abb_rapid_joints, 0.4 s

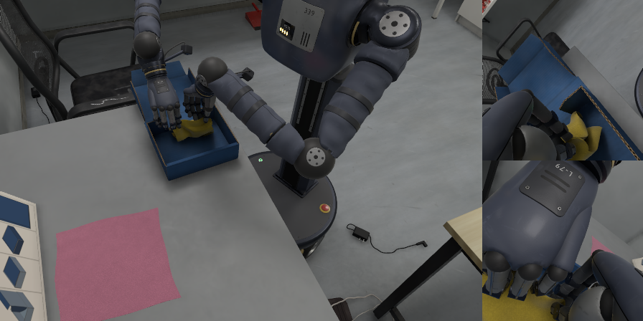R joints 47 64 -65 120 86 -42 -21, 428 -148 891, 2 17 -98, 40 90 17, 0, tips 16 39 123, 22 51 126, 4 50 125, -13 47 121, -28 49 110. L joints 55 8 -73 105 67 -81 -29, 347 -114 890, 14 10 -98, 41 90 15, 0, tips 16 -38 125, 18 -53 126, 3 -50 126, -13 -47 121, -28 -49 109. Torso joints 697. Base. Camera 861 469 1633, -49 -41 -77, -69 72 6
T_ROB_R: MoveAbsJ [46.9,64.4,-65.2,120.0,85.6,-41.9,-21.3], vmax, fine, tool0;
T_ROB_R: g_MoveTo 0.0;
T_ROB_R: Set_thumb [15.7,39.0,122.9];
T_ROB_R: Set_index [22.3,51.4,126.0];
T_ROB_R: Set_middle [4.4,49.7,125.1];
T_ROB_R: Set_ring [-12.6,46.8,121.4];
T_ROB_R: Set_little [-28.1,48.6,109.5];
T_ROB_L: MoveAbsJ [54.6,7.5,-72.6,105.2,66.9,-81.4,-28.7], vmax, fine, tool0;
T_ROB_L: g_MoveTo 0.0;
T_ROB_L: Set_thumb [15.6,-37.9,124.5];
T_ROB_L: Set_index [18.4,-53.0,126.1];
T_ROB_L: Set_middle [3.5,-49.6,126.2];
T_ROB_L: Set_ring [-12.7,-47.0,121.3];
T_ROB_L: Set_little [-27.9,-49.4,108.7];
Set_torso [696.8];
Set_base [0.0,0.0,0.0];

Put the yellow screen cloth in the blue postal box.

T_ROB_R: MoveAbsJ [43.3,60.9,-65.9,116.6,85.2,-35.6,-25.1], vmax, fine, tool0;
T_ROB_R: Set_thumb [17.1,56.8,115.5];
T_ROB_R: Set_index [19.3,37.4,120.4];
T_ROB_R: Set_middle [4.4,44.1,122.4];
T_ROB_R: Set_ring [-12.6,46.7,121.4];
T_ROB_R: Set_little [-28.0,48.5,109.5];
T_ROB_L: MoveAbsJ [54.7,9.3,-75.0,104.8,65.3,-82.6,-29.6], vmax, fine, tool0;
T_ROB_L: Set_thumb [17.4,-60.6,115.0];
T_ROB_L: Set_index [19.3,-37.4,119.9];
T_ROB_L: Set_middle [4.4,-42.3,122.6];
T_ROB_L: Set_ring [-12.6,-46.8,121.2];
T_ROB_L: Set_little [-27.8,-49.4,108.7];
